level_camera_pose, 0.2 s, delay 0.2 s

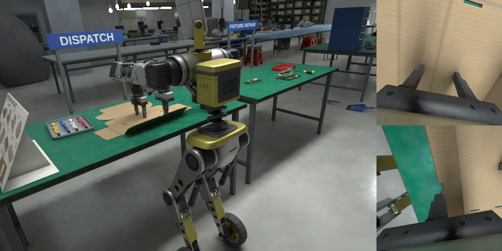R -144 482 1304, 3 100 -2, -71 4 71, 0. L -315 537 1433, 0 100 0, 71 0 -71, 70. Base. Camera 552, -2 40 92, 100 4 0
R464621576503600498429504571000 L421634608500600500571500429070 B500500500

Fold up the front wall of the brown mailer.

R452620587481596519432473568000 L421637608501600500570500429070
